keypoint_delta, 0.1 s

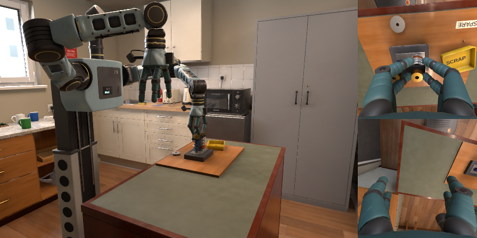R -67 53 701, 0 100 0, 27 0 96, 112, tips 19 -66 131, 19 66 131, -19 66 131, -19 -66 131. L 90 265 1122, 1 100 0, 55 -1 84, 15, tips 19 17 130, 19 -14 129, -19 -19 131, -19 17 131. Base. Camera 1253, 0 18 98, 100 1 0

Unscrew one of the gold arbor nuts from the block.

R500500500500501499500500499 L497500490481499491519499509t500483492i500522488m500529485r500470484 B500500500
